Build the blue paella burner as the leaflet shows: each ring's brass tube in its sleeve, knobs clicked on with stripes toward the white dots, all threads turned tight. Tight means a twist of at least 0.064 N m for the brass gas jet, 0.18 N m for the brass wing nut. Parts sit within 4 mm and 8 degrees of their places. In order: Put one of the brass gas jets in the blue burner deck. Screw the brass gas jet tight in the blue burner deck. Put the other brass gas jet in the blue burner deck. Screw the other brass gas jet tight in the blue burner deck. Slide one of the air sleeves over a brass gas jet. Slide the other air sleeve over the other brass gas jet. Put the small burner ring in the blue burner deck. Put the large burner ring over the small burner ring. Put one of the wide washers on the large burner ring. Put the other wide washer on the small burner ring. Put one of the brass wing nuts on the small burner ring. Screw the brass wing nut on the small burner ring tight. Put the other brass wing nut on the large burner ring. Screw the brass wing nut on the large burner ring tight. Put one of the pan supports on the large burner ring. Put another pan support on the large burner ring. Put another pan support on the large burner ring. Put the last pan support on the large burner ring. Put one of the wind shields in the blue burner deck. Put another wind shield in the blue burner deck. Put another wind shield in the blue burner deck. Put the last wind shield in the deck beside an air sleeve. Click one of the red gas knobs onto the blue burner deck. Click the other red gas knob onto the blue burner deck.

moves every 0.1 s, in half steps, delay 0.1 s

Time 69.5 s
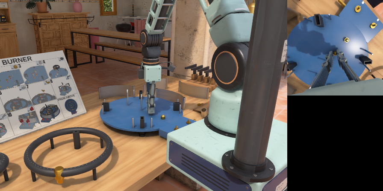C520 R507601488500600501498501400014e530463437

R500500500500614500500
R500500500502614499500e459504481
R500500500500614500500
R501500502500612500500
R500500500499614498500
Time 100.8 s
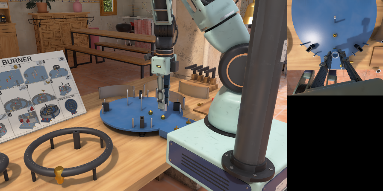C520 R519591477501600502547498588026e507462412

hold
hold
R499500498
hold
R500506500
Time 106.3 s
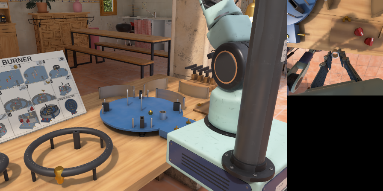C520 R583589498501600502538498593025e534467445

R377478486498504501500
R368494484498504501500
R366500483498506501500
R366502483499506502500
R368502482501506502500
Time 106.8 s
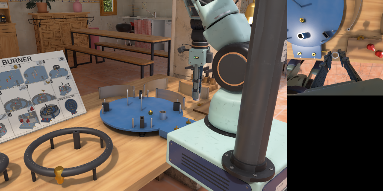C520 R548586493501600501542499591025e518463429

R368500484501506502500e444506452
R366500485
R371504486501504502500
R390516486499504502500
R416526489499504502500
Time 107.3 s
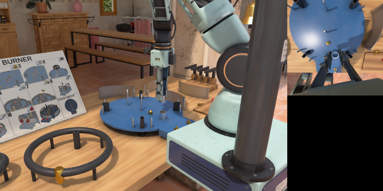C520 R515587489501600502546498589025e506465418

R453532495
R487528500
R500516500
hold
hold
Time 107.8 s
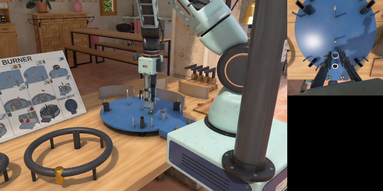C520 R507593488500600501547499588025e501469418

hold
R500506500
R500514500
R500522500
R500524500
R502522499
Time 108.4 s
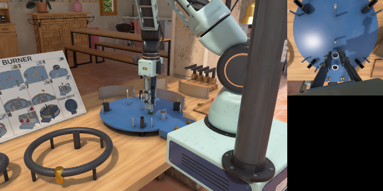C520 R507596488500600501547499588025e500470420

R502518499
R500510500
hold
hold
R500502500500500500512
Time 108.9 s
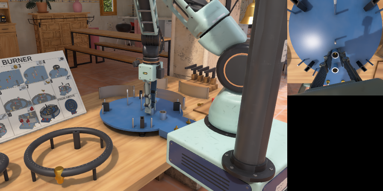C520 R507600488500600501547499588025e499472421

hold
hold
hold
R500488500
R498470501
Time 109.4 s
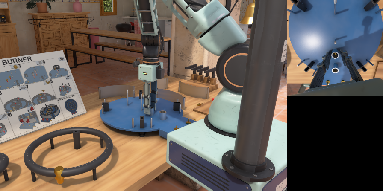C520 R507600488500600501547499588038e499472422

R490462495500496500500
R478468483500492500500
R453476462500486500500
R423484437500476500500
R402490422500468500500
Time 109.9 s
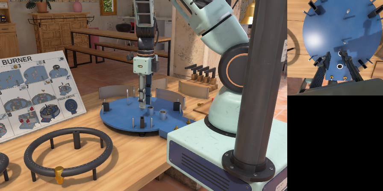C520 R499592482499600501540499592038e501467414

R394494414500464500500
R392494415500462500500e486496431
R391496413500460500500
R391498411500458500500
R393498412498456501500
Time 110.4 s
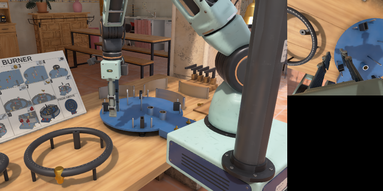C520 R467590456500600502501498600038e498465393

R392496415498456501500
R391496413498456501500
R391496413500456500500
R391496413500456500500
R391498413499456502500
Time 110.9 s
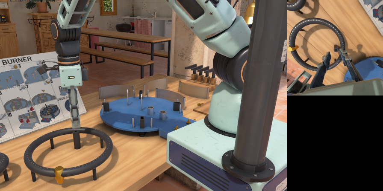C520 R441589434500600502464498593038e494468384

R391498413499458502500
R394496414499460502500e467542472
R391498413498460501500
R392500415500460500500
R392502417501464502500
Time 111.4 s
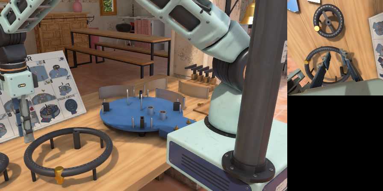C520 R408588407500600502428499569038e483483375

R405504424499470502500
R421510438499476502500
R446516459499484502500
R476522482
R493518498499498502500
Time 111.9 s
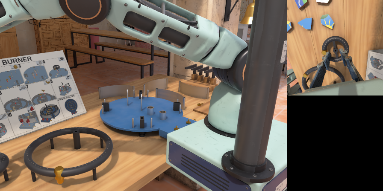C520 R391592392500600502416499554038e474498374

hold
R501502502
hold
hold
R501510502500508500500
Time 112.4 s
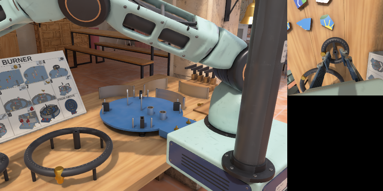C520 R391593392499600501416499554038e474498375

R503520503500516500500
R503532503500512500500
R501536502
R498532501
R500526500500500500462
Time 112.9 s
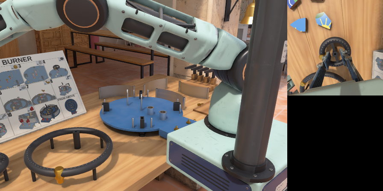C520 R391600393499600501420499560038e473501374

R500514500
hold
hold
hold
hold
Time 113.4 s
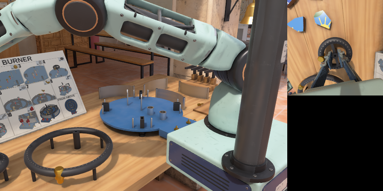C520 R391602393499600501420499560021e472502374

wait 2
R501476502
R503450503
R517420516500502500500
R537408533
R563424559500502500500e542420507
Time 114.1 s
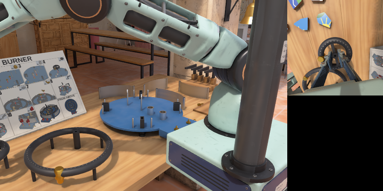C520 R394590395499600501421499561021e475496375

R584454580e545422512
R595474591499502498500e546428522
R598480594499504498500
R600484594
R600482594501504498500
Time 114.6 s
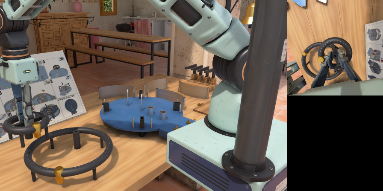C520 R417580418498600501422498563021e488475380

R598482594
R596482593499502498500
R598482594499502498500
R598482592499504498500
R597484590501504498500
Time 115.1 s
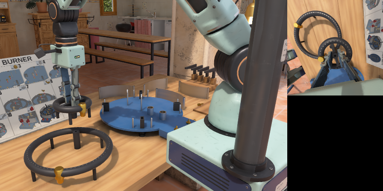C520 R444576445499600500424499565021e500463391

R598484594502504499500e531484535
R598482592e527488536
R598482592500502500500
R598482594501502498500
R598484594501504498500
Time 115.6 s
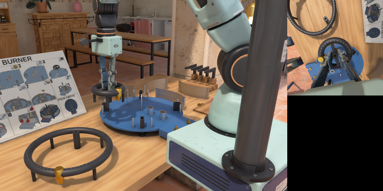C520 R473571473500600501425499567021e509458404

R598482592
R595484589
R581494578502502499500
R563506559
R533516534
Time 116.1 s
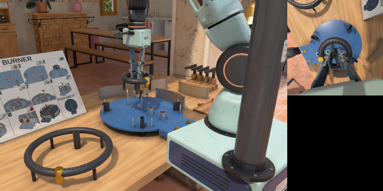C520 R495569494500600501427499568021e513459415

R512520511
R500514500
hold
hold
hold
R500506500
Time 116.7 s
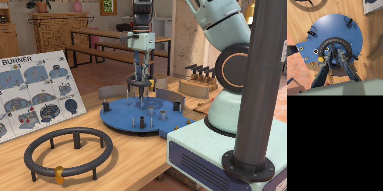C520 R498572497500600502427499568021e513461419

R500512500
R500516500
R500516500
R500510500
hold
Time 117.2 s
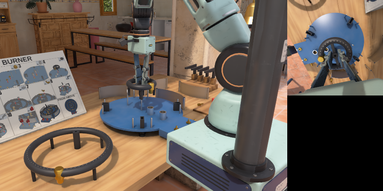C520 R498576497500600502427499568021e512462420

hold
R500514500
R500532500498502501500
R500544500
R500544500
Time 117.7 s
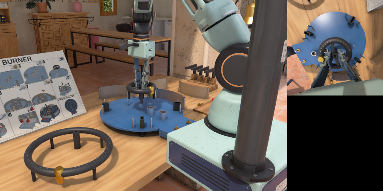C520 R498581497500600501428500569021e510464422

R499538498
R500532500
R502526499498500501500
R502522499
R500518500
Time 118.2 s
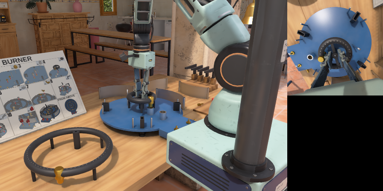C520 R498591497500600500427500569021e508468427

R500514500
R500506500
hold
hold
R500502500500500500512
hold
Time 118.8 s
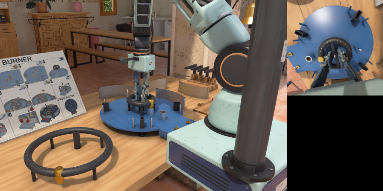C520 R498593497500600500428500569021e507470428

hold
hold
hold
hold
R500488500
R500466500e503486482
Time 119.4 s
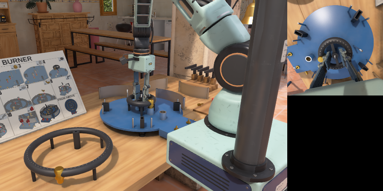C520 R498593497500600500428500569033e507470428

R499450498501498502500e508480477
R496452495500496500500e512478478
R489464478500488500506e512478471
R472478448500474500500e513472459
R458490414500456500500
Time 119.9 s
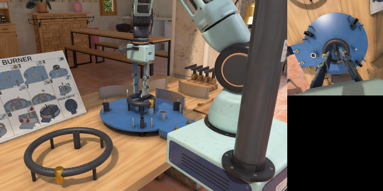C520 R495582491499600500421499561039e510463420

R448498394499440498500
R443502383499430498500
R440506380500426500500
R441506378500422500500
R441506378500418500500
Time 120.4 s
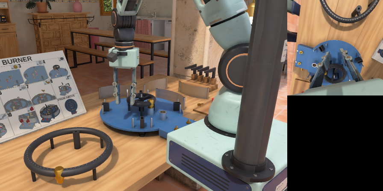C520 R481583463500600501400500508039e515456407

R439506378498418501500
R440508380498418499500
R442508379498416501500
R442508379498418501500
R442506379498420501500
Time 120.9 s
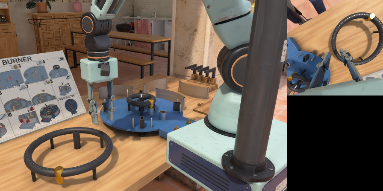C520 R464585426500600501430501429039e518453395

R439508378498422501500e480508466
R439510378498424501500
R439512378498428501500
R446514395499440502500
R459518416499454502500
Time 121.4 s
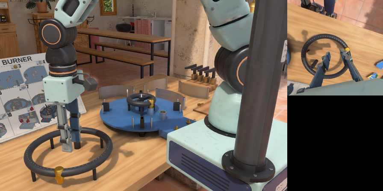C520 R448588394500600501491501400039e510456386

R474520447498472501500
R489522476498488501500
R496518495
hold
hold
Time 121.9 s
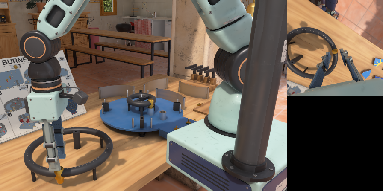C520 R444593386500600501504501400039e506459385

R500500500
hold
R500508500
R501522502
R501536502
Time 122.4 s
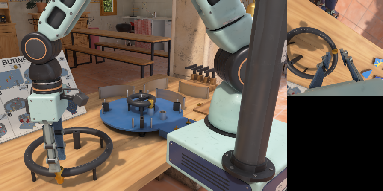C520 R444594386499600500504500400039e505459385

R498542501
R500538500
R500530500
R500518500501500502460
hold
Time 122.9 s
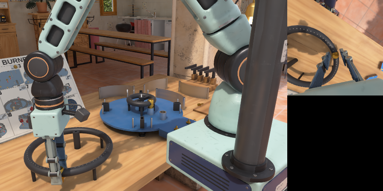C520 R444604387499600500504500400038e499464385

R500500500500500500500
hold
hold
hold
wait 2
R498482501
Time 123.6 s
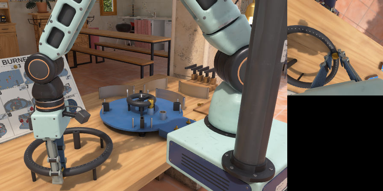C520 R444604387499600500504500400024e499464385

R500462500
R504442507502496499500
R510430514504492501500
R522428531504490501500
R535430548504488499500
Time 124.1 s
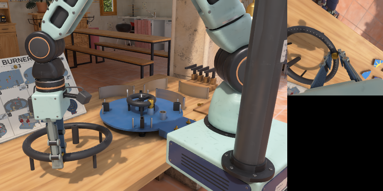C520 R446591389499600499508499400025e506459387

R548442563504484499500
R554454570504484499500
R556468571504484499500
R557474575506484498500
R559480574506482500500
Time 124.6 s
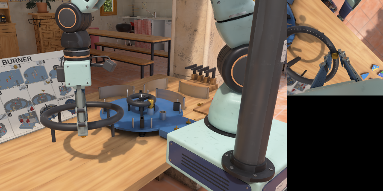C520 R461578409499600498524498403025e525449394

R562482576504482501500
R562484576504482499500
R560484576504482499500
R561486572506482500500
R561484574506482500500
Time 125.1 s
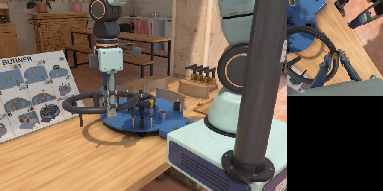C520 R477575429499600498542498409025e535447398

R563484573504482501500
R563484573504482501500
R564486571506484500500
R563486573506484500500
R563486573504484501500
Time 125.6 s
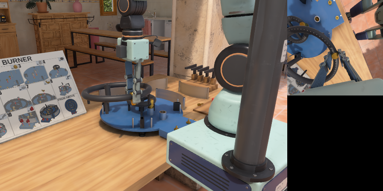C520 R495571449500600499557499418026e541446400

R563486571504484501500
R564486571504484501500
R565486573504484501500
R561490567504486501500
R555494561505490503500
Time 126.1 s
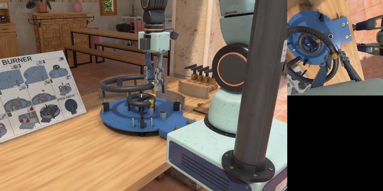C520 R511569467501600498568498427026e542446404

R543498548505492503500
R530504533504494501500e493504510
R516512518
R504516505
R502512499
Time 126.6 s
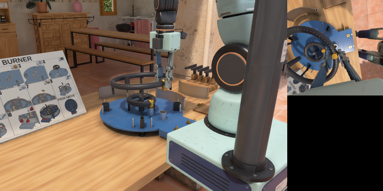C520 R519571477501600500573500431025e540448410

hold
hold
hold
R499496498501500502500
R498494499
R498496501508500506500
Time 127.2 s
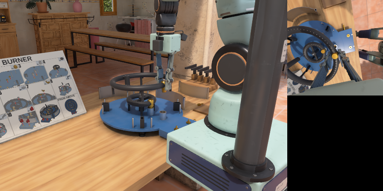C520 R519572477501600500573499431025e540448410

R498502501514500511500
R501500498511500509500
hold
R499496502503500503500
hold
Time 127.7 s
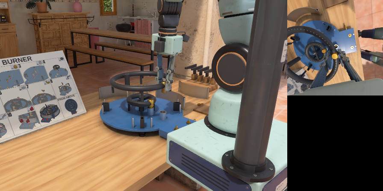C520 R519572477497600505572505431025e542447408

R500498500
R499508498506500505500
R499520498506500507500
R500522500
R501514502
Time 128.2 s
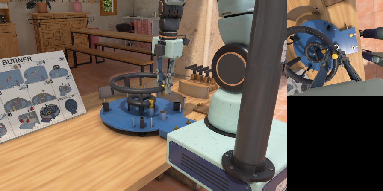C520 R519576476495600506572508431025e542447409

R500506500
R500500500
R500496500
hold
R500496500506500505500
hold
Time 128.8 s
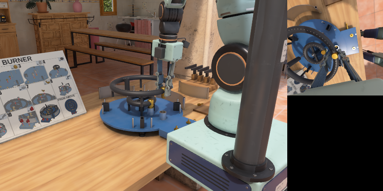C520 R519577477495600506572507431025e541448410

R499504498
R500522500
R500536500
R500540500
R500538500
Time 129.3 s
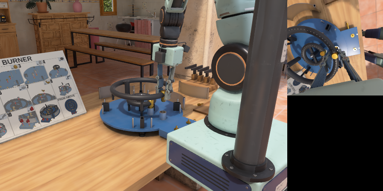C520 R519584477495600507572509431025e538450415

R500534500
R500528500503500503500
R499522498
R499516498
R498514501
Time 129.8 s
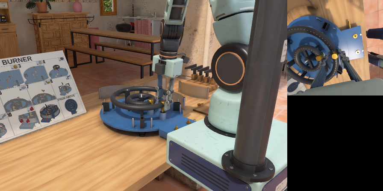C520 R519593477495600507572509431025e535453421

R498508501
hold
hold
hold
R500502500500500500512
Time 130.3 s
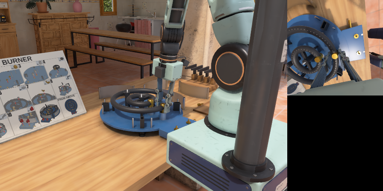C520 R519594477494600508572510431025e535453422

hold
hold
hold
R499488498
R500466500
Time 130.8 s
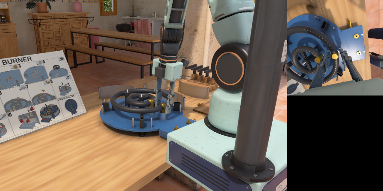C520 R519594477494600508572510431038e535453421

R502454501500500500490
R506456505
R521468521499500498500
R545482545
R568494568501498496500
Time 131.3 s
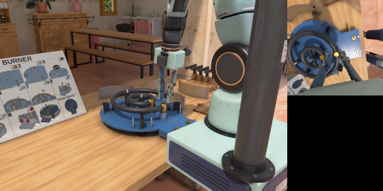C520 R524584481495600508572509431028e539450417

R585500585503498495500e502518549
R593504591505500494500
R594506593504500493500
R595506595504500493500
R595506595507500494500
